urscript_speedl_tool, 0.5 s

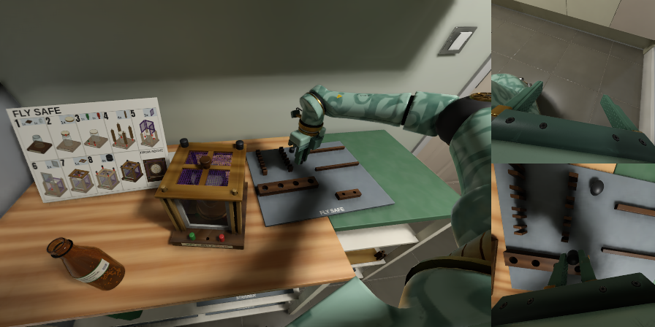R 194 446 480, 0 100 0, 84 0 55, 21. L -223 882 -388, 32 71 -63, -93 13 -34, 110. Base. Head -27 44. Camera 1350, 0 70 72, 100 0 0

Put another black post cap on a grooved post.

speedl(in_tool([0.002, -0.193, -0.143, 0.00, 0.00, -0.05]), a=5) # right
rq_move(255) # right
speedl(in_tool([0.000, 0.000, 0.000, 0.00, 0.00, 0.00]), a=5) # left
rq_move(0) # left
set_base([0.000, 0.000, 0.000])
set_head([0.00, 0.00])
